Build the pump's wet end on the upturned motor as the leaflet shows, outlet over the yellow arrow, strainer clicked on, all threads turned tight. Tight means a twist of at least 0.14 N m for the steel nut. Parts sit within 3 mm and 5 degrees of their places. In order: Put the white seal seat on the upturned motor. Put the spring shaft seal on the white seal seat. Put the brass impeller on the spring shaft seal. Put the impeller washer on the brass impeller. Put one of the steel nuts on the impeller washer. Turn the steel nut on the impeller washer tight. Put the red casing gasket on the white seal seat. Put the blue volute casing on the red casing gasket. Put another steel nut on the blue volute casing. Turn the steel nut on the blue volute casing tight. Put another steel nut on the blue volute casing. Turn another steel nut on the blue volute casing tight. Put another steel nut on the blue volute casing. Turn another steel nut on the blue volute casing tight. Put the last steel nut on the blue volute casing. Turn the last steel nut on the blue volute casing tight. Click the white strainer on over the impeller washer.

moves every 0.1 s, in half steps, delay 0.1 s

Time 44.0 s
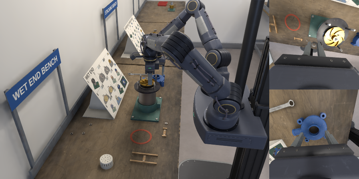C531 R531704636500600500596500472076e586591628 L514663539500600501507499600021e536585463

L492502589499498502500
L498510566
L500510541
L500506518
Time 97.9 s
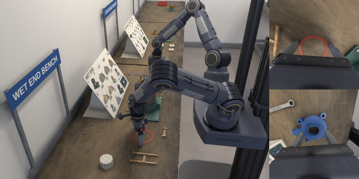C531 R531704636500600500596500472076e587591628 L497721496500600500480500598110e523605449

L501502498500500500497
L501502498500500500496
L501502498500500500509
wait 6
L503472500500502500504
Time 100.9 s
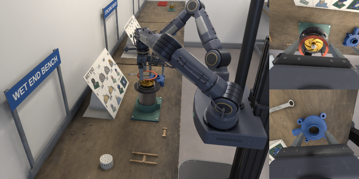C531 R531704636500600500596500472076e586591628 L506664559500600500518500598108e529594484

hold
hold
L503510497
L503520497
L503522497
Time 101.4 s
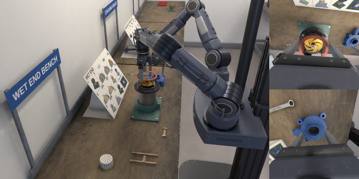C531 R531704636500600500596500472076e586591628 L506665559500600500518500598108e529594485

L503520497
L503524497
L500528497
L500532497
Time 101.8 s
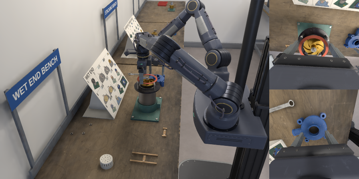C531 R531704636500600500596500472076e586591628 L506671559500600500518500598108e528595485

L503536497
L503532497
L501526498
L501518498
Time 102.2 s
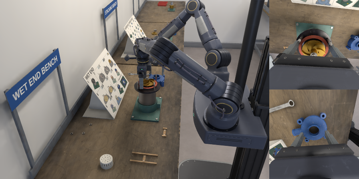C531 R531704636500600500596500472076e586591628 L506678559500600500518500598108e526598486

L503514497500500500510
L503506497
L501500498
L496498499
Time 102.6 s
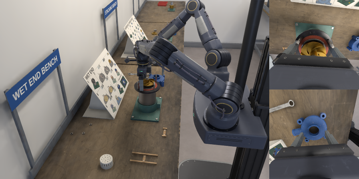C531 R531704636500600500596500472076e586591628 L506680559500600500517500598108e525599486

L490498500
L493498499
hold
hold
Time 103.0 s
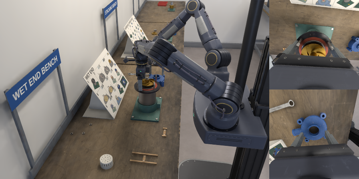C531 R531704636500600500596500472076e586591628 L504680559500600500518500598110e525600486

L501498498
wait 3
L501474498
L501450498
L501434498
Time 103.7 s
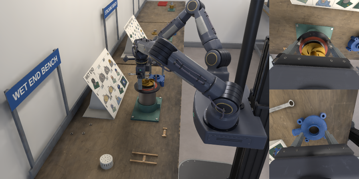C531 R531704636500600500596500472076e586591628 L504677559500600500517500598110e525599486

L501434496
L500434484500496500500
L497444469500490500500
L490456443500482500500
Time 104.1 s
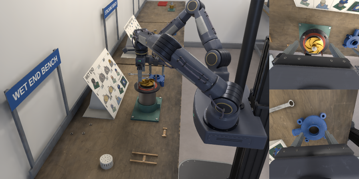C531 R531704636500600500596500472076e586591628 L504663558500600500516500599110e529594484

L485472415500474500500
L479490390500468500500
L477506377500466500500
L475520376500464500500e522486414
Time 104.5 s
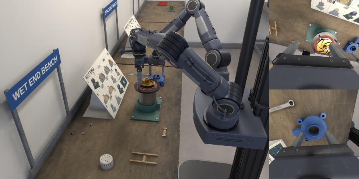C531 R531704636500600500596500472076e586591628 L500659539500600500496500600110e533588471

L477528377500464500500
L477534380500464500500
L477538377500462500500
L479542381500464500500
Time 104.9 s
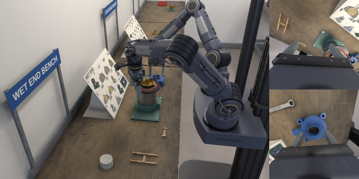C531 R531704636500600500596500472076e586591628 L495666513499600501469499595110e539584454

L479544387498466499500
L480544398498468499500
L484538419500474500500
L490530437499480502500
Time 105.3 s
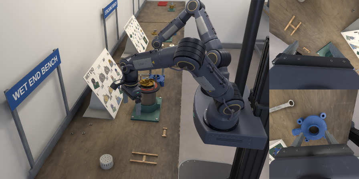C531 R531704636500600500596500472076e586591628 L490675491500600500447500585110e543584444

L495520459499486502500
L498510480
L501502493500498500500
hold
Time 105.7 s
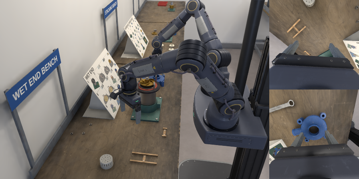C531 R531704636500600500596500472076e586591628 L489679484500600500440500580110e545585441

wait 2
R503502500500498500500
R502508501500496500500
R502510501500494500500 L501500498
R502510501500494500500
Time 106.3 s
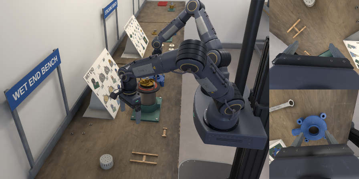C531 R531705636500600500596500474076e586591628 L489679484500600500440500580110e545585441

R502510501500494500500
R502510501502494501500
R502510501
R503510500
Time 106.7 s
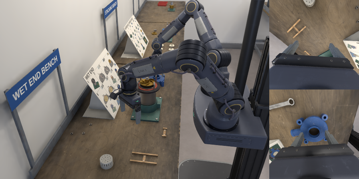C531 R531708637500600500598500478076e585593629 L489679484500600500440500580110e544585441

R501510498
R501510498
R501508498
hold
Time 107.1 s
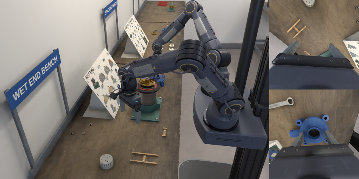C531 R531710637500600500598500478076e584594630 L489679484500600500440500580110e544585441

R501500498
hold
hold
R501498498500500500464
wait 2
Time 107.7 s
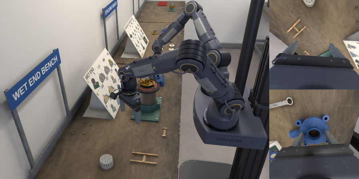C531 R531711637500600500598500478076e584594630 L489679484500600500440500580110e544585441

hold
hold
hold
R501490498
R501472498
